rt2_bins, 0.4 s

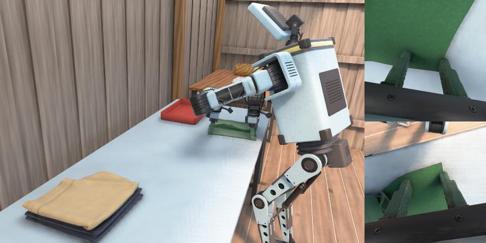R 202 92 16, -8 -3 -100, -40 92 0, 46. L 405 208 16, 8 6 -99, -58 82 0, 46. Base. Camera -576 1469 636, 65 -68 -34, -71 -71 4

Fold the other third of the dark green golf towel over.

0 128 128 128 128 128 128 172 129 127 128 128 129 128 173 128 128 128
